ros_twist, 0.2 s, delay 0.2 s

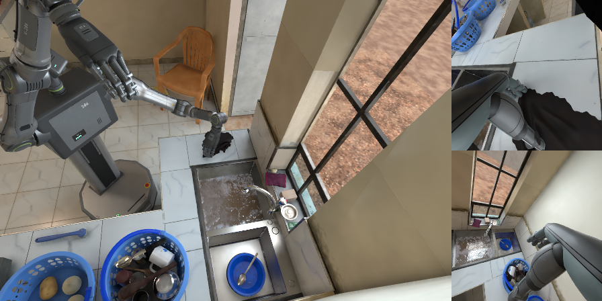R 591 -20 1659, 0 0 -100, 100 0 0, 114, tips 18 -13 147, 25 124 148, 5 125 149, -15 125 145, -33 123 122. L 607 467 835, 3 28 -96, 4 96 29, 110, tips 18 8 148, 25 -121 149, 5 -118 149, -15 -121 145, -33 -118 125. Camera 1111 -315 2103, -26 52 -81, 83 55 8

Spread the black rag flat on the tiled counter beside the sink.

right_twist: {linear: {x: -0.001, y: 0.001, z: 0.000}, angular: {x: 0.00, y: 0.00, z: 0.00}}
right_gripper: {position: 0.114}
right_thumb: {thumb_x: 0.000, thumb_y: 0.000, thumb_z: 0.000}
right_index: {index_x: 0.000, index_y: 0.000, index_z: 0.000}
right_middle: {middle_x: 0.000, middle_y: 0.000, middle_z: 0.000}
right_ring: {ring_x: 0.000, ring_y: 0.000, ring_z: 0.000}
right_little: {little_x: 0.000, little_y: 0.000, little_z: 0.000}
left_twist: {linear: {x: 0.016, y: -0.017, z: 0.000}, angular: {x: 0.00, y: 0.00, z: 0.00}}
left_gripper: {position: 0.114}
left_thumb: {thumb_x: 0.000, thumb_y: 0.000, thumb_z: 0.000}
left_index: {index_x: 0.000, index_y: 0.000, index_z: 0.000}
left_middle: {middle_x: 0.000, middle_y: 0.000, middle_z: 0.000}
left_ring: {ring_x: 0.000, ring_y: 0.000, ring_z: 0.000}
left_little: {little_x: 0.000, little_y: 0.000, little_z: 0.000}
